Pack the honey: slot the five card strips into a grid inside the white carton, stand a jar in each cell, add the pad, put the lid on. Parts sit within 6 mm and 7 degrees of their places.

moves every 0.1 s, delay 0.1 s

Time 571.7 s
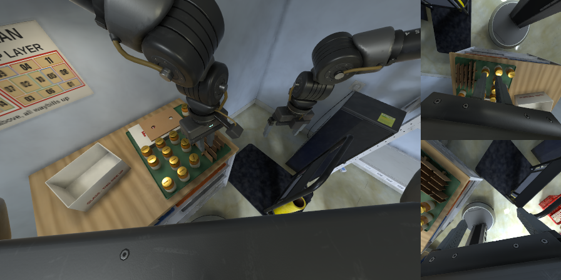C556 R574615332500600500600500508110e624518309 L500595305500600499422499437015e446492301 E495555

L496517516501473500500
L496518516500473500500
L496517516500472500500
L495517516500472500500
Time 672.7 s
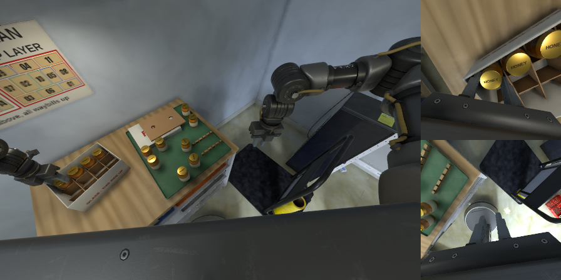C556 R556632331500600500600500509022e613543323 L331664300500600500597500523045e348558253 E495555

L500500500500500500510
L500500500500500500504
hold
hold
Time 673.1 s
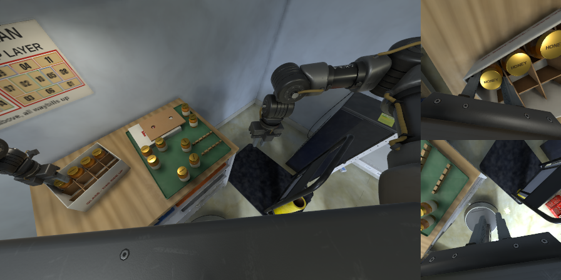C556 R556632331500600500600500509022e613543323 L331664300500600500597500523052e348558253 E495555

hold
hold
L501491499
L501482500
L505475502
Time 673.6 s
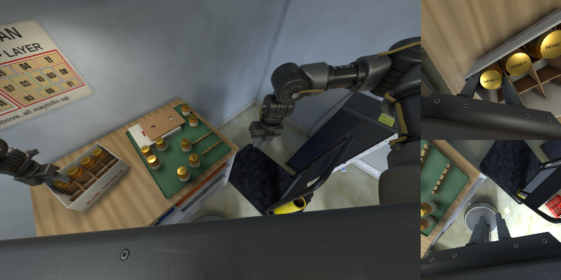C556 R556632331500600500600500509022e613543323 L332663300500600500597500522049e348558252 E495555

L513472504500500500513
L527478511500501500500
L541487517500502500500
L549495520500503500500
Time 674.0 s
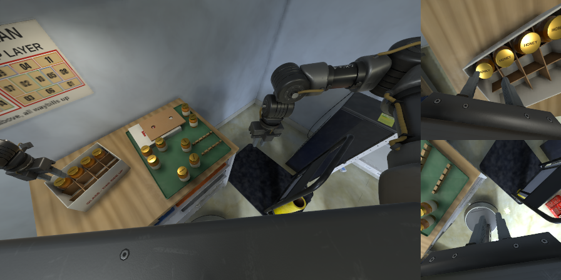C556 R556632331500600500600500509022e613543323 L338653302500600501598500522049e347554249 E495555

L551499521499503500500
L552500521499503499500
L552501521500503499500e510498531
L552501521500503500500e513498535
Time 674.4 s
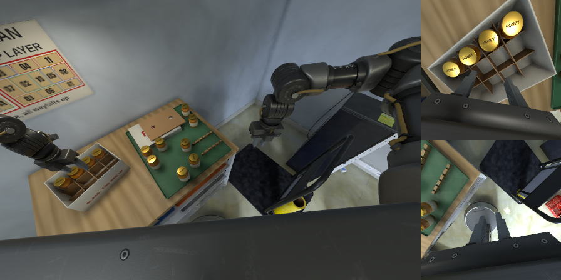C556 R556632331500600500600500509022e613543323 L362652312500600500599500517062e350554262 E495555

L553500521500503500500e516498536
L553501521500503499500
L552501521500503499500
L551501520500503500500
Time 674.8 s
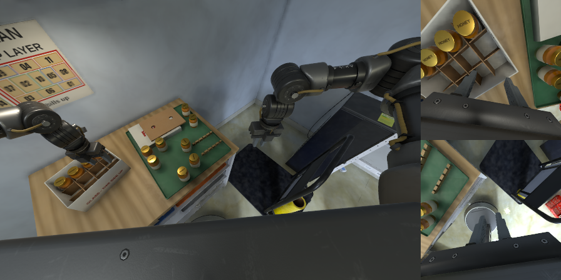C556 R556632331500600500600500509022e612543323 L384652321500600500599500513062e358554278 E495555

L551500521500503500500
L552500521
L552500521500502500500e533499537
L551501520500503500500
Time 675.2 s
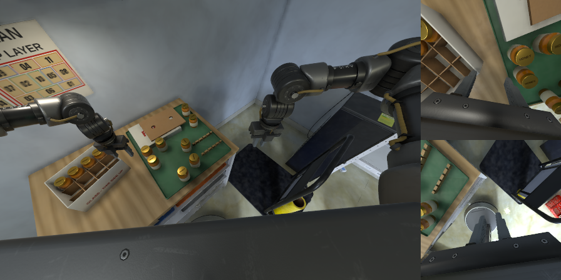C556 R556632331500600500600500509022e613543323 L407653330500600500600500509062e371555294 E495555

L552501521500503499500
L551501520500503499500
L551500521501503500500
L552501521501503500500
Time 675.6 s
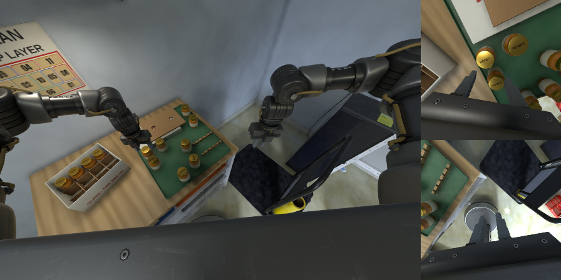C556 R556633331500600500600500509022e612544323 L426654338500600500600500505062e383557305 E495555

L552500521500503500500
L552500520500503500500
L550500520500503500500e550499520
L547500519500503500500
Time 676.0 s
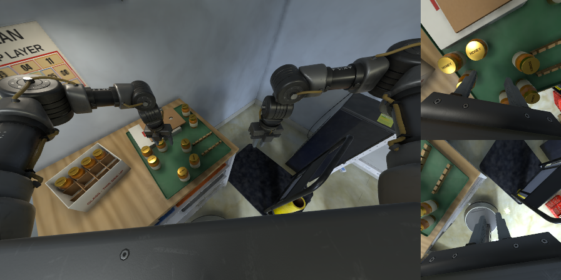C556 R556633331500600500600500509022e612544323 L451654348500600499600500500062e409559318 E495555

L543500518501502500500
L533500513
L522500508500501500500
L510500504
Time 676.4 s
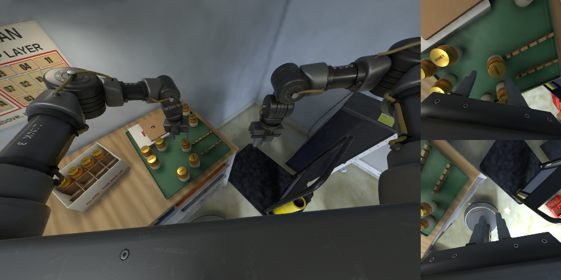C556 R556632331500600500600500509022e612543323 L466654355500600500600500498062e422559322 E495555

L503500501
hold
hold
hold
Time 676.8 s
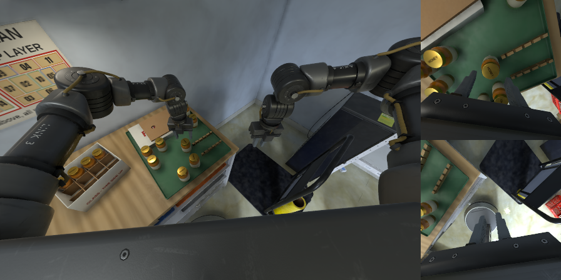C556 R556632331500600500600500509022e612543323 L470654356500600500600500497062e426559322 E495555

hold
hold
L499500500
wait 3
L500506500
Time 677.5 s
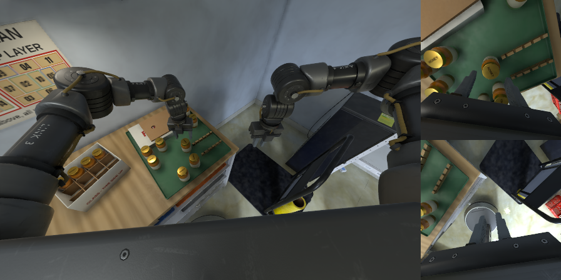C556 R556632331500600500600500509022e613543323 L469654356500600500600500497062e426559322 E495555

L499512500
L500518500
L500521500
L500519500
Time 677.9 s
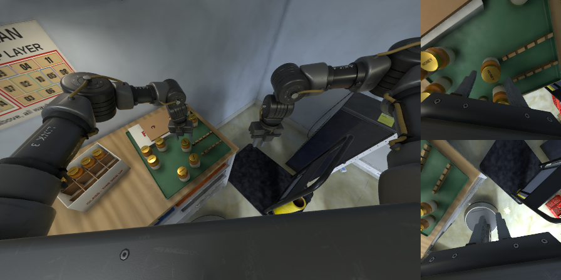C556 R556632331500600500600500509022e613543323 L469659356500600499600500497062e427562322 E495555

L499514500
L500507500
hold
hold
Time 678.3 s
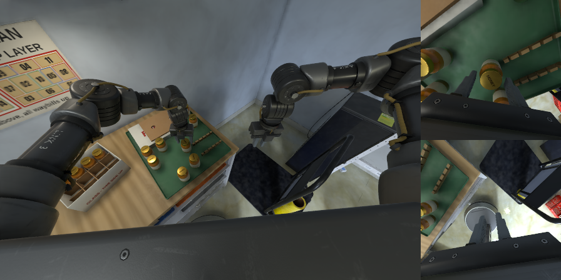C556 R556632331500600500600500509022e613543323 L469664356500600500600500497062e428566322 E495555

L500500499501501500472
hold
L500500500500500500500
hold
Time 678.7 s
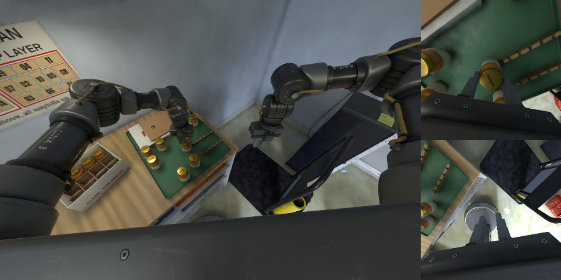C556 R556632331500600500600500509022e613543323 L469664356500600500600500496045e428566322 E495555

hold
hold
L500491500
L500480500
L500464500
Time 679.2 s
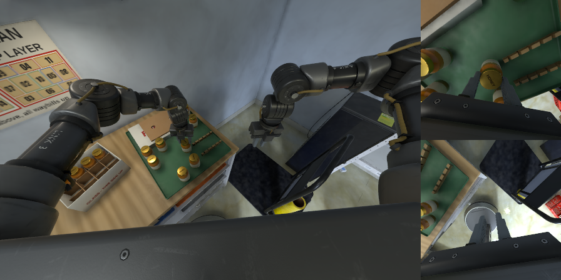C556 R556632331500600500600500509022e613543323 L469663356500600500600500497045e428566322 E495555

L499453499
L493449498e487457500
L484454496e480458497
L469464493e468468492
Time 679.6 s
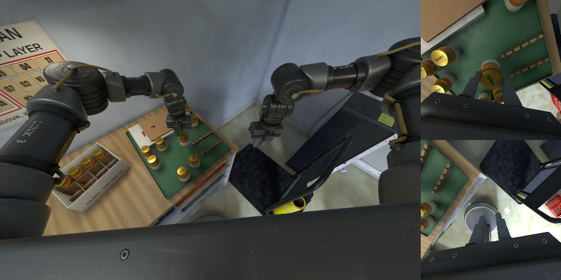C556 R556632331500600500600500509022e612543323 L468646356500600500600500497045e423553322 E495555

L456477489e456481487
L447489487e452491484
L444495487e451493481
L445499486e454495479
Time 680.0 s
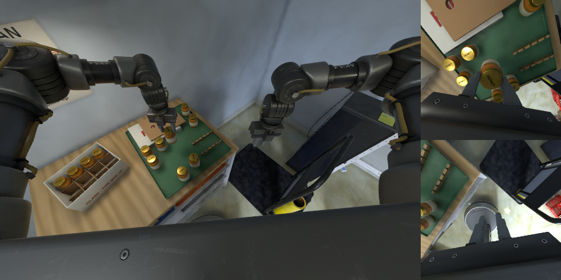C556 R556631331500600500600500509022e613543323 L448635351500600500600500497045e402542315 E495555

L444499486
L445498487
L445499487
L444499486
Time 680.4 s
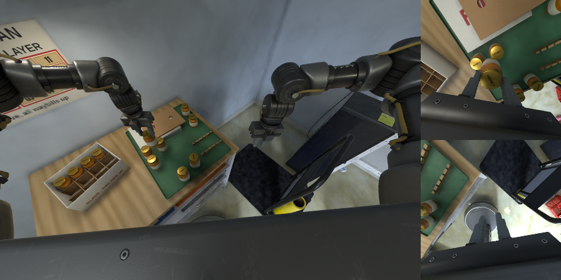C556 R556632331500600500600500509022e613543323 L428635346500600500600500497045e387542307 E495555

L444499486
L445499486e468498470
L445499486e471497470
L445499486e473498469
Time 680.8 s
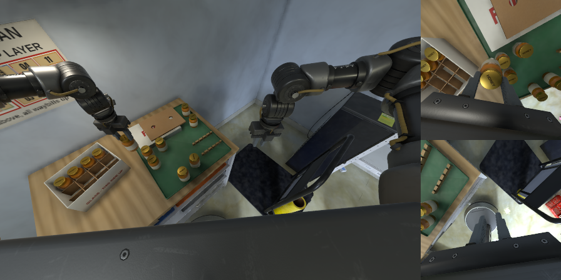C556 R556632331500600500600500509022e613543323 L401635339500600500600500497045e369542291 E495555

L445499487
L448499487
L454499488
L464499491
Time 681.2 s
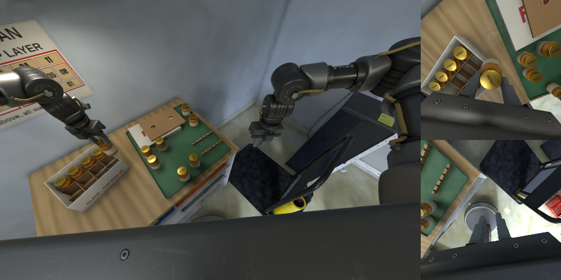C556 R556632331500600500600500509022e613543323 L381635334500600500600500497045e362542282 E495555

L476498494
L489498498
hold
hold
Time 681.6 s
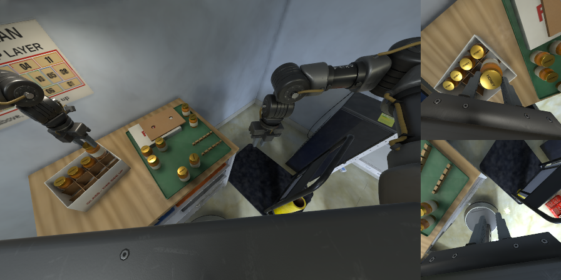C556 R556632331500600500600500509022e613543323 L369635332500600500600500497045e358543276 E495555

hold
hold
L501506499
L501514499
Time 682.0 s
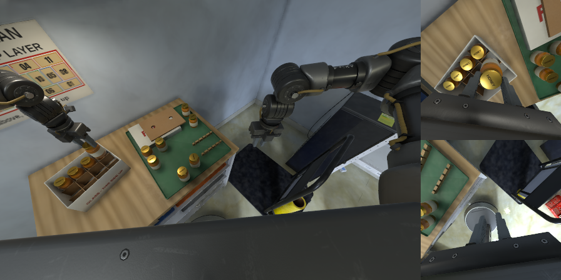C556 R556632331500600500600500509022e613543323 L369635332500600500600500497045e358543277 E495555

L500522499
L500527498
L500528499
L500526500e503511506
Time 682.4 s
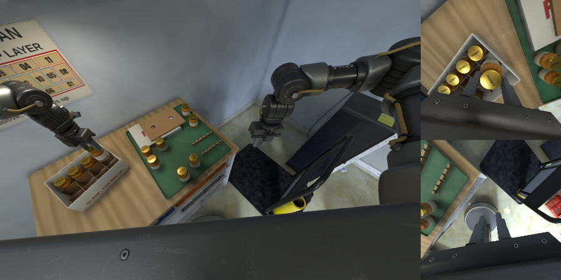C556 R556632331500600500600500509022e613543323 L369646331500600500600500497045e359549278 E495555

L500524500e503509507
L501523499
L501524499
L500523500
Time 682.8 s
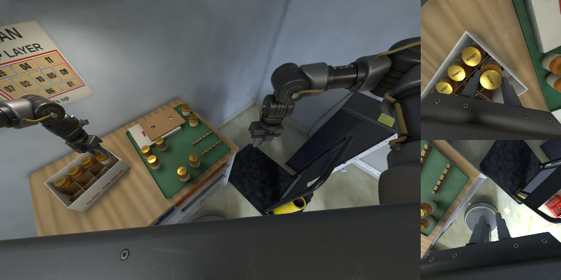C556 R556632331500600500600500509022e613544323 L369658331500600500600500497045e360555281 E495555

L500517500
L500510500
L501504499
hold
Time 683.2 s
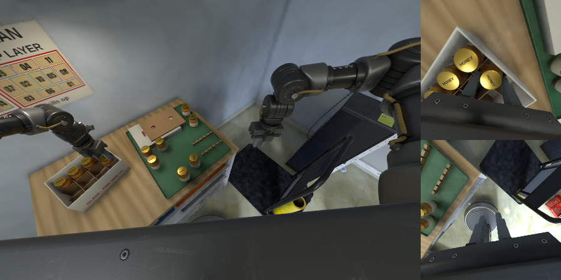C556 R556632331500600500600500509022e613543323 L369664331500600500600500497045e362558282 E495555

hold
hold
L500501500500500500510
L500501500500500500508
hold
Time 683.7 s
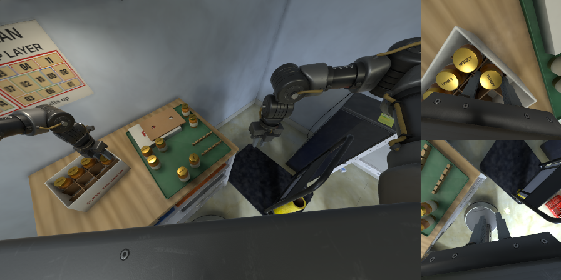C556 R556632331500600500600500509022e613544323 L369665331500600500600500497045e361558282 E495555

hold
hold
hold
hold
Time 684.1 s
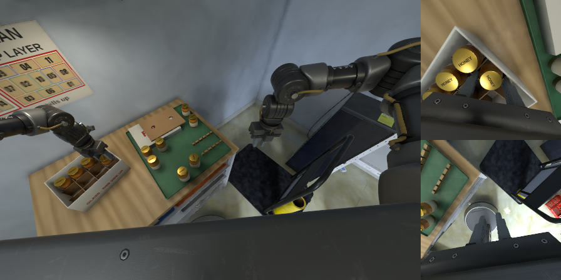C556 R556632331500600500600500509022e613544323 L369665331500600500600500497053e361558282 E495555

L500492500
L500484500
L503476499
L510473497500499500509
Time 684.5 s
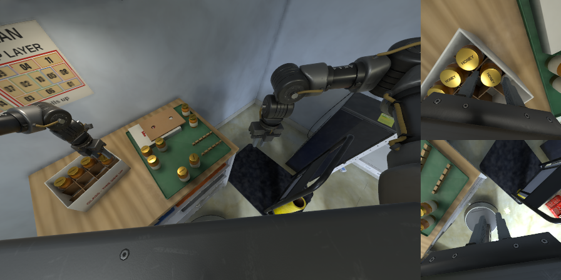C556 R556632331500600500600500509022e613544323 L369660331500600500600500497053e361556282 E495555

L524477496500498500500
L538484494
L546493492499498500500
L550498491499497500500e509497514
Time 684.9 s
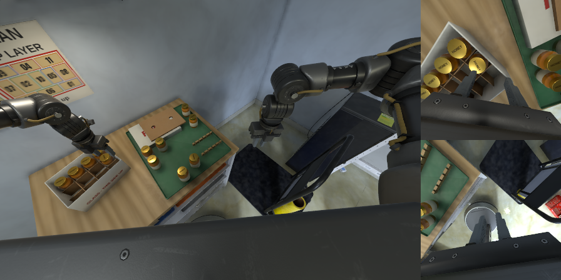C556 R556632331500600500600500509022e613544323 L381652329500600501600500499062e360552280 E495555

L552501490500497499500e512499516
L552501491500497499500
L551501491500497500500
L552501490499497500500
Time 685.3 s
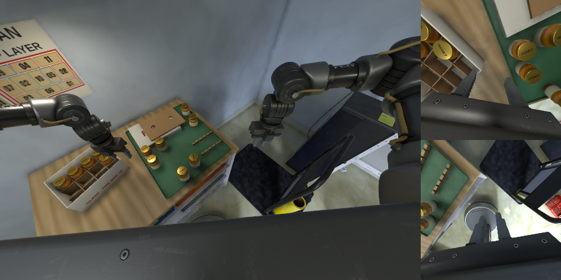C556 R556631331500600500600500509022e613543323 L403651325500600500600500504062e365551287 E495555

L552501490499497499500
L551502491500497499500
L551501491500497500500e532503529
L551501490500497500500e537502530
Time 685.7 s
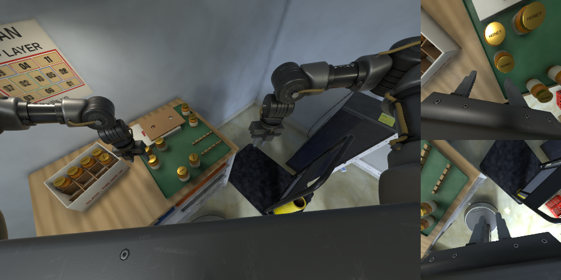C556 R556631331500600500600500509022e613543323 L425652321500600500600500508062e375553298 E495555

L551501491500497500500
L552501490
L552501491500498499500
L551502491500497500500
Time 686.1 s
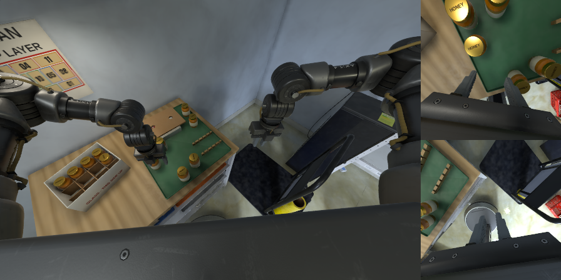C556 R556631331500600500600500509022e612543323 L447652317500600500599500512062e391555310 E495555

L547501491500497500500
L541500492500497500500
L531501494e531501510
L521501496
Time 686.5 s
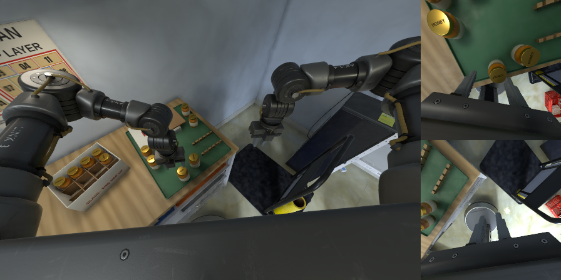C556 R556631331500600500600500509022e612543323 L466653314500600500599500517062e410558319 E495555

L510500498
hold
hold
hold
